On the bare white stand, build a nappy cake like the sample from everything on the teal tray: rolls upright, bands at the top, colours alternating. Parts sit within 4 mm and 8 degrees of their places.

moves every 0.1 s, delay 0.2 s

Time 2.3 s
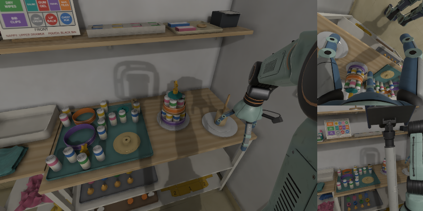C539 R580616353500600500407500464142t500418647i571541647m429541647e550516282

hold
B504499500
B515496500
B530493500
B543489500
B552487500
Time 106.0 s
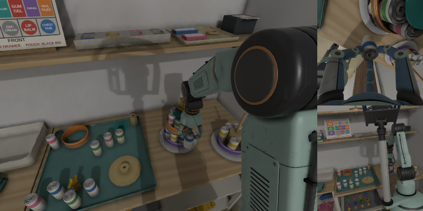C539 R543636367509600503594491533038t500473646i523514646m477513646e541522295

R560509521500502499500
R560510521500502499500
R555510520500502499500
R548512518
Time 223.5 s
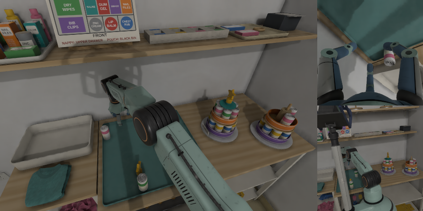C539 R447648409498598520420510441071t500456646i538522646m463521646e498574325

B503529500
B503527500
B502523499
B502521499
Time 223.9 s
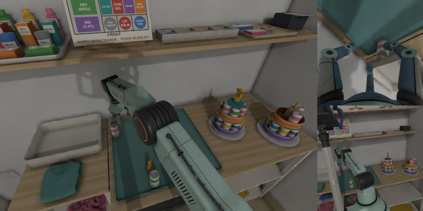C539 R447648409498598520420510441071t500456646i538522646m463521646e498574325

B502518500
B502515500
B501512500
B501509500
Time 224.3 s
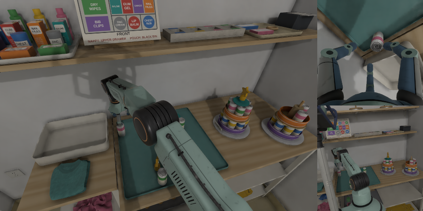C539 R447648409498598520420510441071t500456646i538522646m463521646e498574326

B500506500
hold
hold
hold
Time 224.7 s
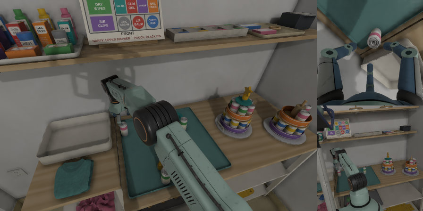C539 R447648409498598520420510441071t500456646i538522646m463521646e498574325

hold
hold
R500504499t500503500i497499500m503499500
R502508498500499500500t500505500i496498500m504498500
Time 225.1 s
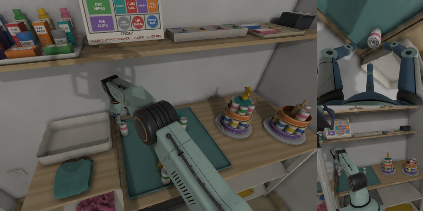C539 R447648409497598520420510441071t500456646i538522646m463521646e497574325

R502515498
R502521498500499500500t500504500i496498500m504498500
R501525498t500504500i496498500m504498500
R501523499t500504500i496498500m504498500
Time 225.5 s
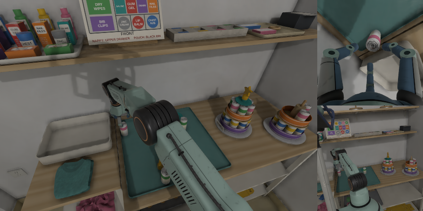C539 R447654408497598520421510440062t500461646i534520646m466520646e497574326

R500518500t500504500i496498500m504498500
R500512500t500504500i497498500m503498500
Rt500504500i497498500m503498500
Rt500504500i497498500m503498500
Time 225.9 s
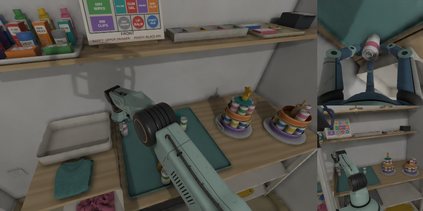C539 R448662408497598520421510440052t500466646i529517646m471517646e497577326

Rt500504500i497498500m503498500
Rt500504500i497498500m503498500
Rt500504500i497498500m503498500
Rt500499500i497498500m500500501
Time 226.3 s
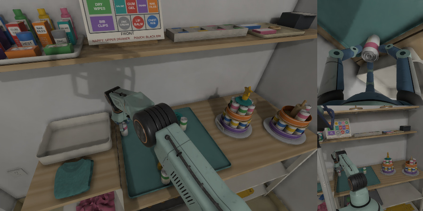C539 R448662408497598520421510440043t500471646i526515646m474515646e497577326

R501496500t500501500i499500500m501499500
R503492499500501500500t500505499i495497499m506496498
R509486497500504500500t500509497i491494496m511494496
R517482494500508500500t500510496i488493495m513493495
R529478490500513500500m512493495
